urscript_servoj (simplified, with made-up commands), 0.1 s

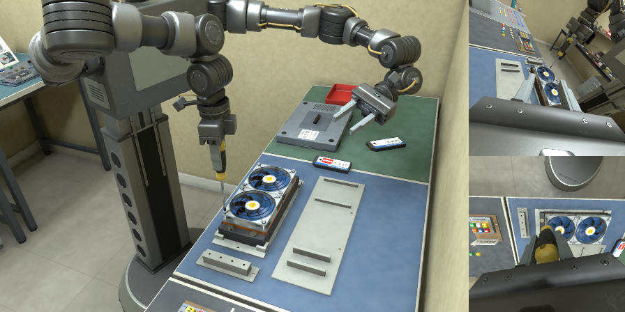R joints 115 16 -110 117 -68 15 157, 446 -112 223, 0 0 -100, -54 84 0, 33. L joints 83 36 -91 58 -60 70 -139, 594 191 237, -24 -93 -27, -95 16 28, 46. Torso joints 756. Base. Camera 1023 -608 717, -61 58 -54, 72 69 -7
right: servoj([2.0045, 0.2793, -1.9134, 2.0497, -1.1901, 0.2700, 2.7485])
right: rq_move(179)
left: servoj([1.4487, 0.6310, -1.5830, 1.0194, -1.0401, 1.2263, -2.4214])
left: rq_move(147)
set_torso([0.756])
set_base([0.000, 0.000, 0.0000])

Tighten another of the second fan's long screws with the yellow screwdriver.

right: servoj([2.0109, 0.2811, -1.9101, 2.0516, -1.1917, 0.2767, 2.7320])
right: rq_move(254)
left: servoj([1.4481, 0.6317, -1.5807, 1.0215, -1.0407, 1.2242, -2.4207])
set_base([0.000, 0.000, 0.0002])
